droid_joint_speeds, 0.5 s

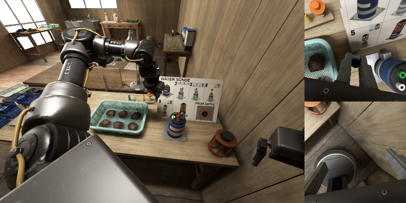R joints 159 4 -122 131 -47 36 -158, 369 -125 359, 19 -23 -95, 6 -97 25, 110. L joints 118 53 -116 115 -72 -7 -24, 546 381 222, 38 5 -93, 11 -99 -1, 14. Torso joints 669. Head 40 41. Camera 115 55 634, 58 49 -65, 64 -76 0

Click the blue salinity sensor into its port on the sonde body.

[0.00, 0.00, 0.00, 0.00, 0.00, 0.00, 0.00, 0.00, -0.04, -0.49, 0.17, 0.11, 0.03, 0.06, 0.27, 1.00, 0.000, 0.00, 0.00]
